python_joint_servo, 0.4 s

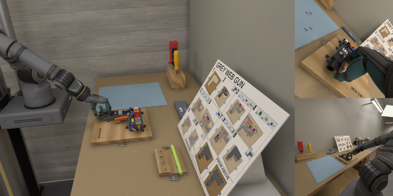R joints 117 39 75 123 -9 19 -47, 386 -241 38, 9 4 -99, 100 -1 9, 21, tips 13 15 105, 13 60 106, 5 38 56. Torso joints 526. Base. Camera 501 -1183 535, 7 90 -42, 99 -10 -6
arm.servo_j([2.048, 0.687, 1.305, 2.154, -0.153, 0.325, -0.820])
arm.gripper.move(0.021)
arm.move_thumb(0.013, 0.015, 0.105)
arm.move_index(0.013, 0.060, 0.106)
arm.move_middle(0.005, 0.038, 0.056)
torso.move(0.526)
base.move(0.000, 0.000, 0.000)

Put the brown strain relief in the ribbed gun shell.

arm.servo_j([2.045, 0.687, 1.302, 2.153, -0.154, 0.325, -0.819])
arm.gripper.move(0.025)
arm.move_thumb(0.013, 0.012, 0.105)
arm.move_index(0.012, 0.063, 0.106)
arm.move_middle(0.005, 0.038, 0.055)
